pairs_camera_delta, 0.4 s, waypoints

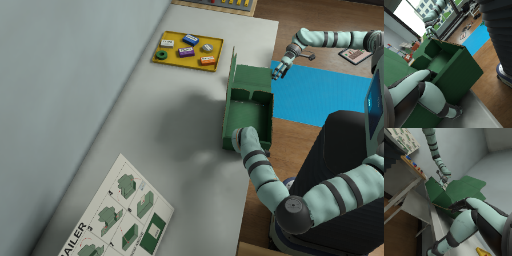R 376 -220 1391, -37 83 42, -54 17 -82, 81, tips 13 -12 102, 18 91 104, 4 89 105. L 199 72 1193, -1 61 79, -24 77 -59, 54, tips 13 -9 105, 17 -77 106, 3 -75 105. Base. Camera 1812, 1 -60 -80

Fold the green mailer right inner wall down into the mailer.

R: position x=-8 y=-2 z=-25 rotation rx=-2.1 ry=-2.1 rz=-0.3 thumb thumb_x=+0 thumb_y=+0 thumb_z=+0 index index_x=+0 index_y=+0 index_z=+0 middle middle_x=-1 middle_y=+5 middle_z=-1 | L: position x=+0 y=+5 z=+4 rotation rx=-1.2 ry=+0.1 rz=+0.2 grip=+8 thumb thumb_x=+0 thumb_y=+10 thumb_z=-1 index index_x=+2 index_y=+2 index_z=+0 middle middle_x=+0 middle_y=-2 middle_z=+1 | base forward=+0 left=+0 turn_left=+0.0
